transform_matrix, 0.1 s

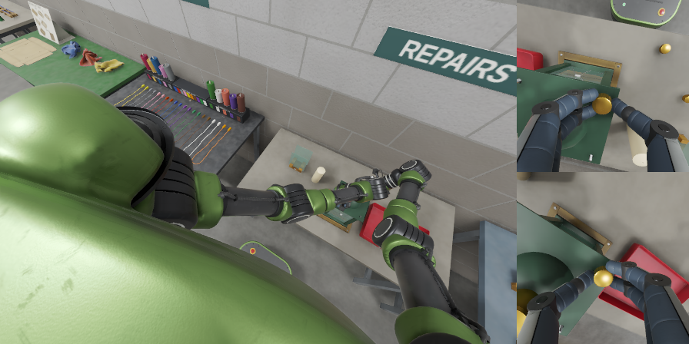R 656 -261 202, 7 -7 -100, 65 -76 9, 14, tips 0 -18 144, 12 12 146, -12 14 146. L 529 -138 201, 2 -9 -100, -10 99 -10, 14, tips 0 17 144, 12 -14 145, -12 -14 146. Base. Camera 90 35 1018, 40 26 -88, 54 -84 0
right matrix: 0.760 0.647 0.068 0.656 0.650 -0.757 -0.066 -0.261 0.009 0.094 -0.995 0.202; gripper: 0.014; thumb: 0.000 -0.018 0.144; index: 0.012 0.012 0.146; middle: -0.012 0.014 0.146
left matrix: -0.994 -0.104 0.022 0.529 -0.105 0.990 -0.094 -0.138 -0.012 -0.096 -0.995 0.201; gripper: 0.014; thumb: 0.000 0.017 0.144; index: 0.012 -0.014 0.145; middle: -0.012 -0.014 0.146
base: 0.000 0.000 0.000

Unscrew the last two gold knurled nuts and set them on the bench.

right matrix: 0.164 0.983 0.080 0.655 0.986 -0.163 -0.017 -0.263 -0.004 0.082 -0.997 0.203; gripper: 0.000; thumb: 0.000 -0.003 0.139; index: 0.012 0.004 0.143; middle: -0.012 0.004 0.142
left matrix: -0.694 -0.717 0.064 0.528 -0.720 0.692 -0.059 -0.138 -0.002 -0.087 -0.996 0.202; gripper: 0.001; thumb: 0.000 0.004 0.139; index: 0.012 -0.006 0.143; middle: -0.012 -0.004 0.142
